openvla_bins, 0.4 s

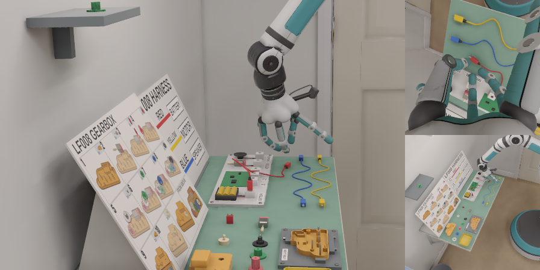R 215 22 1741, 26 82 51, -66 54 -53, 24, tips 0 -20 147, 113 -36 129, 12 16 147, -11 16 147, -111 -36 131. Camera 521, -4 -97 -24

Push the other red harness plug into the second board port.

127 136 129 163 79 77 38 128 128 128 128 128 128 128 128 128 128 128 128 128 128 128
